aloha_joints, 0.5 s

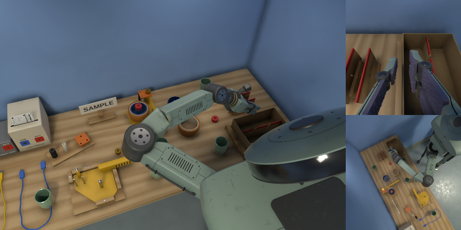R joints -51 104 86 125 51 35 31, 606 -283 130, -1 -81 -59, -100 1 0, 20. Torso joints 589. Base. Camera -33 351 1031, 60 -25 -76, -36 -93 3
[-0.892, 1.824, 1.508, 2.174, 0.893, 0.608, 0.542, 0.17, 0.589, 0.000, 0.000, 0.000]

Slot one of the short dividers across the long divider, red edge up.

[-0.739, 1.680, 1.510, 1.753, 0.848, 0.849, 0.780, 0.17, 0.589, 0.000, 0.000, 0.000]
